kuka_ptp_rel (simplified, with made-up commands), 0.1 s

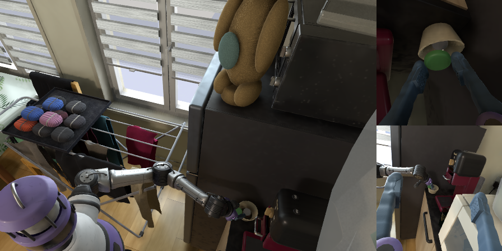R joints 64 63 5 116 -69 73 7, 381 -296 1486, 62 78 -8, 78 -62 -2, 100. L joints 79 13 -63 70 32 -89 61, 713 132 1134, 64 19 -74, -29 96 0, 36. Torso joints 313. Camera 411 -286 2152, 9 69 -72, 100 -9 3

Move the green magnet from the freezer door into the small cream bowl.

R: PTP_REL {A1 -0.07, A2 -0.01, A3 0.05, A4 -0.03, A5 0.01, A6 0.01, A7 -0.05}
L: PTP_REL {A1 0.01, A2 -0.04, A3 -0.01, A4 -0.05, A5 -0.01, A6 0.00, A7 -0.01}
L: GRIP(31.8)
